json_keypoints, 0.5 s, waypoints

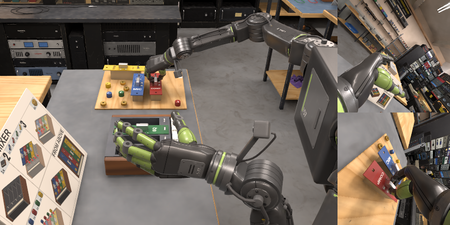R 582 -534 82, 7 -48 -87, 99 14 1, 9, tips 15 35 124, 24 58 126, 6 59 125, -10 40 60, -21 39 55. L 469 254 419, 63 -77 9, -76 -64 -13, 96, tips 15 12 123, 21 -106 124, 4 -106 125, -13 -107 122, -28 -104 102. Base. Camera 378 760 782, 9 -83 -55, -99 -12 2
{"right": {"points": [572.8, -475.9, 186.5, 567.3, -535.6, 81.5, 595.8, -531.5, 81.7], "thumb": [14.8, 34.8, 124.1], "index": [24.1, 58.1, 125.9], "middle": [6.1, 59.0, 125.0], "ring": [-9.8, 39.9, 60.5], "little": [-20.6, 39.1, 54.9]}, "left": {"points": [393.7, 346.9, 408.2, 425.1, 217.4, 411.4, 513.3, 291.1, 426.9], "thumb": [15.0, 12.0, 123.1], "index": [21.1, -105.6, 124.2], "middle": [4.0, -106.2, 125.3], "ring": [-12.6, -106.9, 121.5], "little": [-28.2, -104.4, 102.2]}, "base": [0.0, 0.0, 0.000]}

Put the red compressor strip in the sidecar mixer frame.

{"right": {"points": [571.1, -468.4, 261.0, 571.1, -526.7, 155.6, 590.8, -523.2, 155.6], "thumb": [16.9, 53.9, 117.5], "index": [21.9, 46.9, 121.9], "middle": [5.6, 50.7, 121.4], "ring": [-9.8, 40.9, 57.5], "little": [-21.1, 40.2, 51.7]}, "left": {"points": [393.6, 346.5, 408.2, 425.0, 217.0, 411.5, 513.2, 290.8, 427.0]}, "base": [0.0, -0.1, 0.000]}
